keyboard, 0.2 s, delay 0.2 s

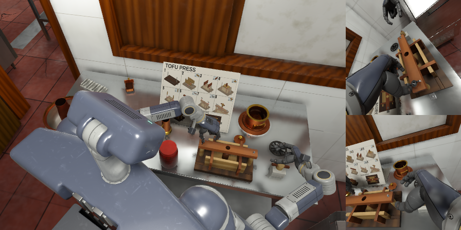R 436 977 537, -67 64 38, 49 0 87, 53, tips 14 12 124, 24 81 126, 6 81 125, -10 40 66, -22 39 59. L 160 1021 651, 0 100 0, -99 0 13, 31, tips 16 -14 124, 15 -76 125, 6 -44 74, -10 -40 66, -22 -39 59. Base. Camera 1179, -1 79 61, 100 2 0

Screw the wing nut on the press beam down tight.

L> d4 r1 s16 x14 thumb -1 -2 0
